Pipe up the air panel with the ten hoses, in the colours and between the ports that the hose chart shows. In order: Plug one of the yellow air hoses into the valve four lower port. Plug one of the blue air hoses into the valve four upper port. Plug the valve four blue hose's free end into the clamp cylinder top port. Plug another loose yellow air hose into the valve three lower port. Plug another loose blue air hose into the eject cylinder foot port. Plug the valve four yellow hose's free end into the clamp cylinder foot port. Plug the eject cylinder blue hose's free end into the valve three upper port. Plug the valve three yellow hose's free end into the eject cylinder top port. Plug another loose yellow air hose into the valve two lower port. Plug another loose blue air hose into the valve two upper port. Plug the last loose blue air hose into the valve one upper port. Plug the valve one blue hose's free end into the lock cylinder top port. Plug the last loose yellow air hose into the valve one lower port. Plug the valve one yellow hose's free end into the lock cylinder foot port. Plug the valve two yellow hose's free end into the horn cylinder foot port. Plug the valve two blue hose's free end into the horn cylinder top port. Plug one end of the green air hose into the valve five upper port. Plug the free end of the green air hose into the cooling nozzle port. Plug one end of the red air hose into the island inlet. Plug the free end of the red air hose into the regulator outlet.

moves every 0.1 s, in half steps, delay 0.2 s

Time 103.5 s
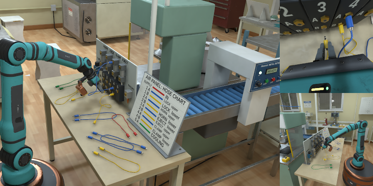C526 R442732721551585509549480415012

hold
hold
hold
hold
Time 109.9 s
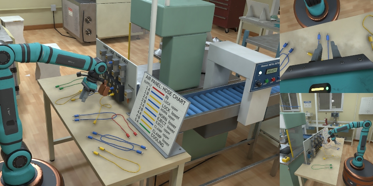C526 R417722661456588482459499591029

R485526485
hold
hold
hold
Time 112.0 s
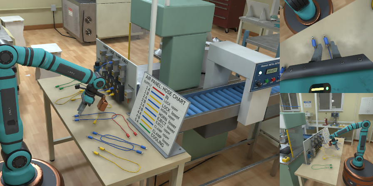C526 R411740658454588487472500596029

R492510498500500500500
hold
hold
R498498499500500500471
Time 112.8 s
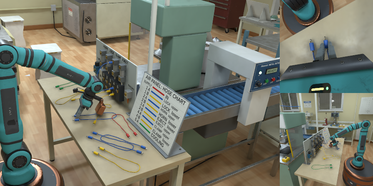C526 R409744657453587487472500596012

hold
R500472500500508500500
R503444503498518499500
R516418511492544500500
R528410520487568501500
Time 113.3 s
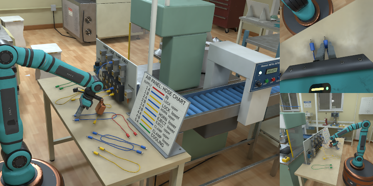C526 R409740658453587488476500597012

R542410528485590502500
R545412531483600501500
R547418534484604506500
R548422536483604508500
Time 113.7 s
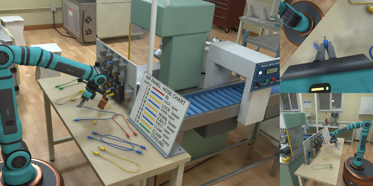C526 R415725662451587504524509597012

R548426536487606511500
R550426535488606513500
R548428534489608516500
R550428537491606516500
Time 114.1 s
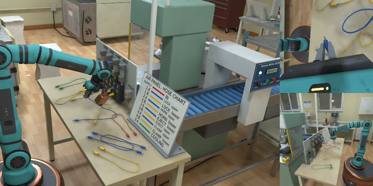C526 R424712668456586527576519563012

R551430539495606517500
R554432538497608518500
R557438541501608517500
R560444544503608518500
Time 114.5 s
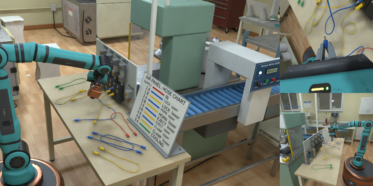C526 R433700675471583547595530504012

R569458551508608517500
R575474552510606515500
R575498552511596511500
R571518549510582509500
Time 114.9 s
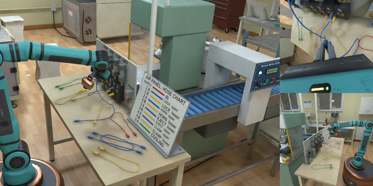C526 R445692683498580560575541448012

R561526542507560504500
R551526533505538504500
R530516519502518501500
hold
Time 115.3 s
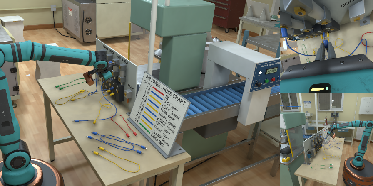C526 R457695691520577560546547425012

R502500501
hold
hold
R505498505501500498500
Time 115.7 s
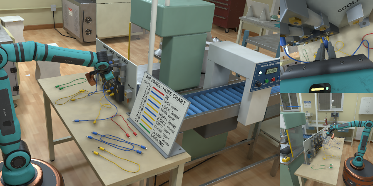C526 R459697692521577560544547424012

R512498510
R517498513
R520500512
R516498511
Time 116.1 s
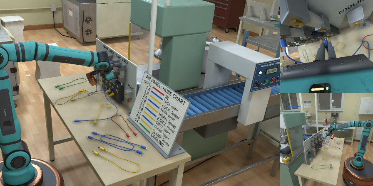C526 R461697693522577560544547424012

R514498510
R514498510502500499500
R516500511503502497500
R518500511
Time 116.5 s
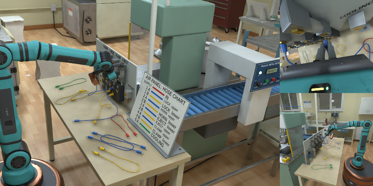C526 R464697695522577560544547424012

R521502514504504495500
R522502517
R524504519504504493500
R520504516
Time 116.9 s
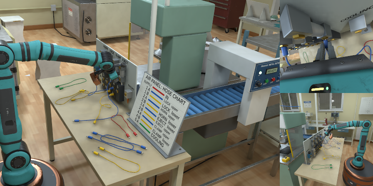C526 R466697697523576561544547424012

R517504513
R509500507501500498500
R499498498499498502500
R493496496499498504500
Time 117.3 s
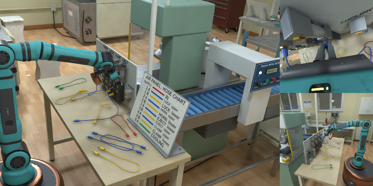C526 R466697697523576560544547424012

R493496494
R493496496
hold
hold
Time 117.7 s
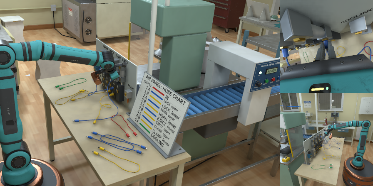C526 R466697697522577560544548424012

R497496497500500500500 B500500500
hold
hold
hold
R498498499
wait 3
R498498499500500500510
R498498499500500500508
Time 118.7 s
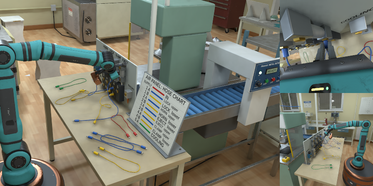C526 R466697697522577561544548424012

hold
hold
R493494494500498500500
R477484477498494499500
R456476456496484499500
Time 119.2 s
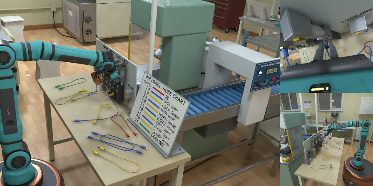C526 R466697697522577561544548424020

R439480437495462496500
R431492427491436495504
R436510426490412493500
R440520427488398490500
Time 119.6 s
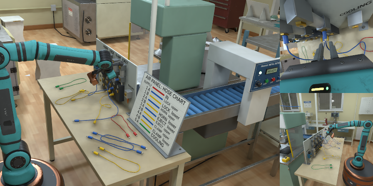C526 R457694687511578561559545432024

R444528432491392489500
R446530433491390487500
R449534436494390486500
R452534435496388486500
